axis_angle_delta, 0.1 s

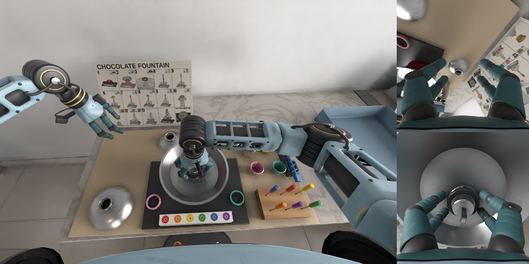R 354 1 105, 0 0 -100, -29 96 0, 57, tips 19 -36 131, 19 37 131, -19 36 131, -19 -36 131. L 484 279 208, 11 -24 -97, 91 42 0, 58, tips 19 38 131, 19 -37 131, -19 -37 131, -19 37 131. Base. Head -3 54. Camera 127 -2 643, 59 -3 -81, -5 -100 0

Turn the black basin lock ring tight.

right position: 0.0 -0.1 0.0; rotation: -0.01 0.01 1.00 6.0; gripper: 5.7; thumb: -0.1 0.0 0.0; index: 0.0 -0.1 0.0; middle: 0.0 0.0 0.0; ring: 0.0 -0.1 0.0
left position: 0.0 0.0 0.0; gripper: 5.9; thumb: 0.0 0.1 0.0; index: 0.0 -0.1 0.0; middle: 0.0 -0.1 0.0; ring: 0.0 0.0 0.0
base: 0.0 0.0 0.0
head: -0.1 0.0
